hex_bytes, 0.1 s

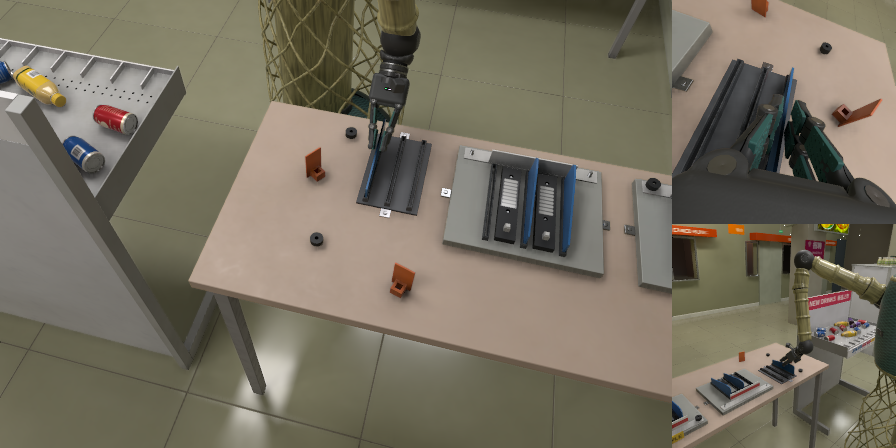R 102 913 842, -19 69 -69, -97 -1 25, 14. Base. Camera 990, 0 83 56, 100 -1 0

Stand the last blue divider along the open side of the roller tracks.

7E3809813800800800DFF800800800
